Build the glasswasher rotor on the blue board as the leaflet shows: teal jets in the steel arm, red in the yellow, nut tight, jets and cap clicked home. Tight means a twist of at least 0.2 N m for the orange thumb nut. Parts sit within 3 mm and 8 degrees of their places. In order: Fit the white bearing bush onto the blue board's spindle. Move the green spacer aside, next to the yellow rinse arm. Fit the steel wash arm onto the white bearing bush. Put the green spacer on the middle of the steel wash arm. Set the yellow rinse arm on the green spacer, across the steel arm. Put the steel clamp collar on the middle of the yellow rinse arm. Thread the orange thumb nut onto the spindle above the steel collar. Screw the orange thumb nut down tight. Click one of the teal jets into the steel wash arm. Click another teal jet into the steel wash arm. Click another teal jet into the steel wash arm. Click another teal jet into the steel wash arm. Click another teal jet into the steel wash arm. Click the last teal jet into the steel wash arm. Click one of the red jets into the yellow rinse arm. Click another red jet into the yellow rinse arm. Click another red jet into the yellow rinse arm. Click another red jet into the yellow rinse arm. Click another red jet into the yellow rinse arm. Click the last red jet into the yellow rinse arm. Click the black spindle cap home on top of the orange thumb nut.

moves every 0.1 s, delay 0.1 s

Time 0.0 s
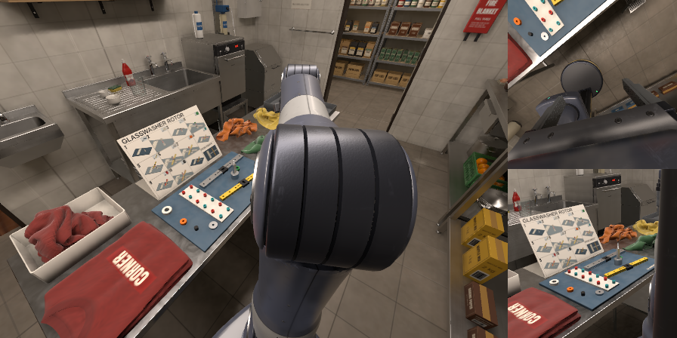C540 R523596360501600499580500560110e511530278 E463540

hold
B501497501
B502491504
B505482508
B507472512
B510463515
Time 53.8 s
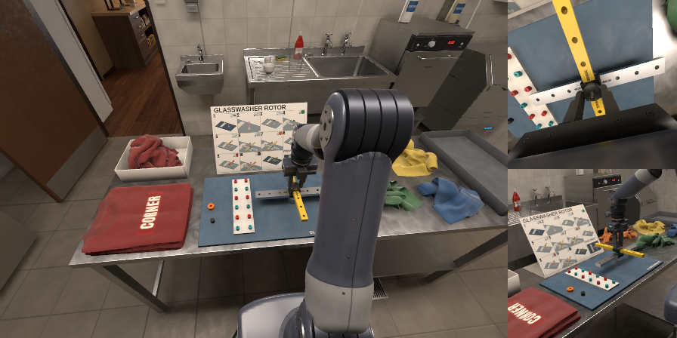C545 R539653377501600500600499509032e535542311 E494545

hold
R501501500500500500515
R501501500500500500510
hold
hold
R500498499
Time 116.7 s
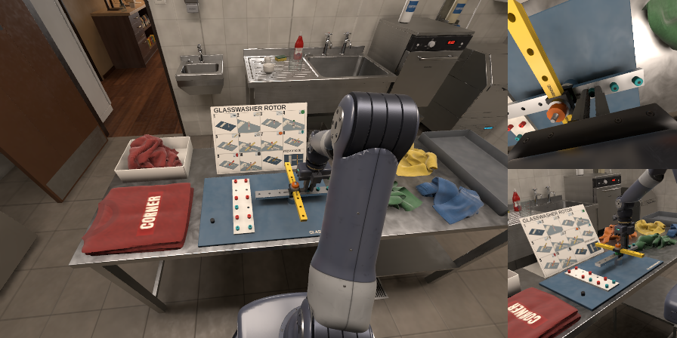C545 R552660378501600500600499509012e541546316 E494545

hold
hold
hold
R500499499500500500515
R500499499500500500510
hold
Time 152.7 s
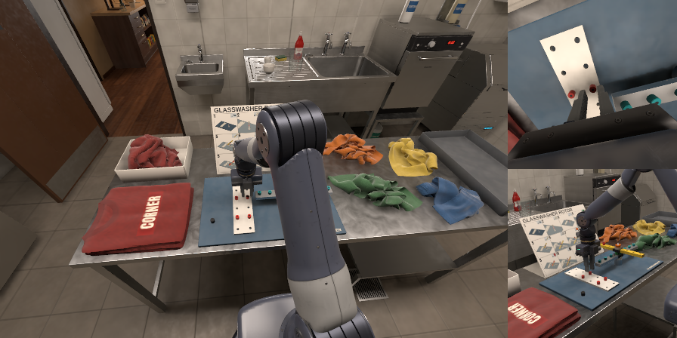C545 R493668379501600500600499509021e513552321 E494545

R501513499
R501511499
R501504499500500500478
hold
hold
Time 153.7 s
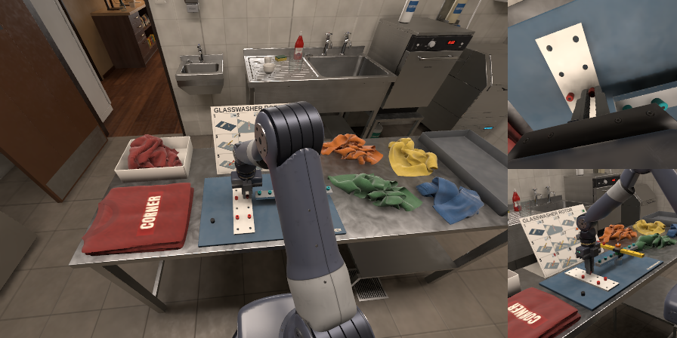C545 R493668379501600500600499509012e513552321 E494545

R511459502
R530464506
R549477511
R557484514
R559486515
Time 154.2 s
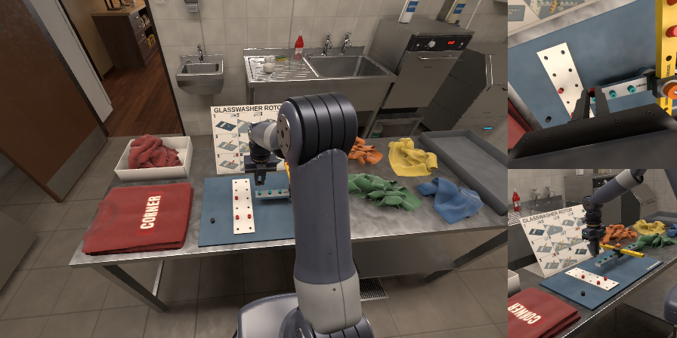C545 R512652384500600500600500509012e524546315 E494545

R553489513
R546491511
R535494508
R526498506
R519502504
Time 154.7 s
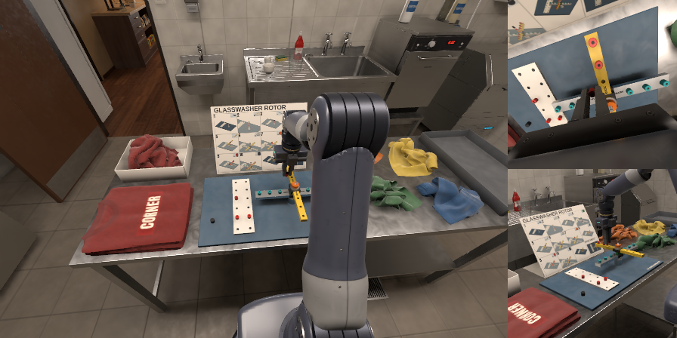C545 R534648389501600499600499509012e533546317 E494545

R512504503
R506502501
hold
hold
hold
R501503499
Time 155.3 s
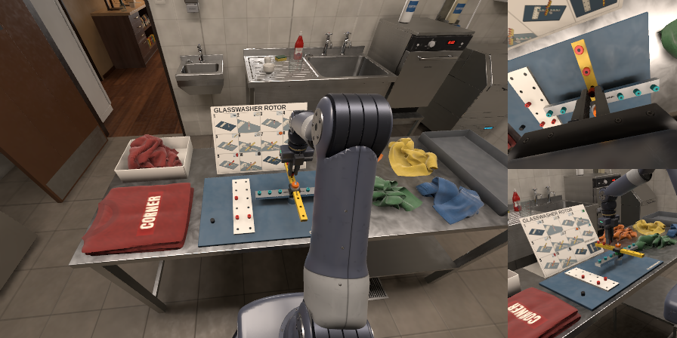C545 R537649390501600499600499509012e535547318 E494545

R502506499
R501506499
R500505499
R500507499
R501508499
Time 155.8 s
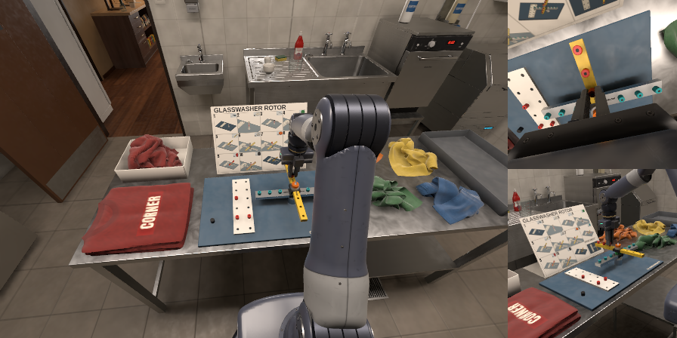C545 R538652390501600499600499509012e535548320 E494545

R501502499
R501500499
R501499499500500500500
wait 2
R501499499500500500515
R501499499500500500509
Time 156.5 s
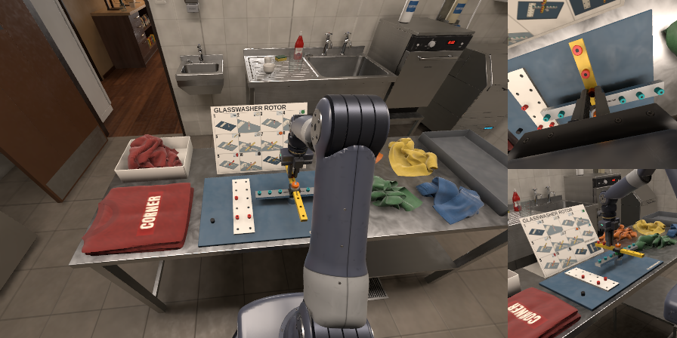C545 R538653390501600500600499509012e535548320 E494545

hold
hold
R500495499
R499488499
R490485497
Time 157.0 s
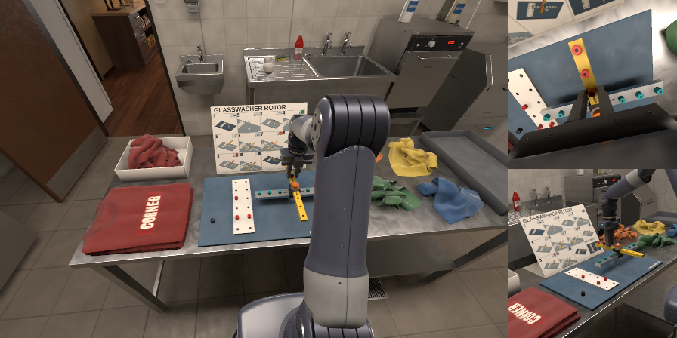C545 R538651390501600500600499509021e535547319 E494545

R475487493
R460495490
R451505488
R448513488
R447516487
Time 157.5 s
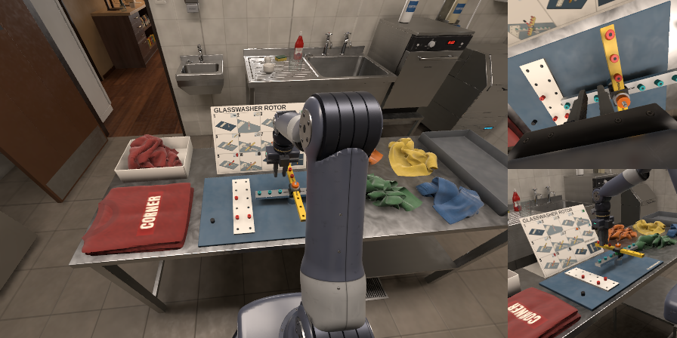C545 R519649386501600500600499509021e525546316 E494545

R447517487
R448517487
R452517488
R460517490
R471516493
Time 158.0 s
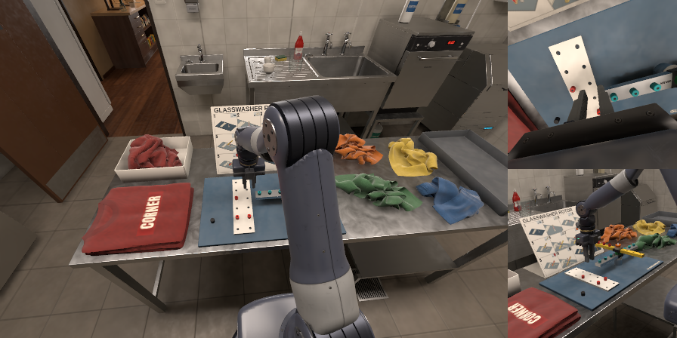C545 R491659380501600500600499509021e513550318 E494545

R479516494
R488513496
R494512498
R498508499
hold
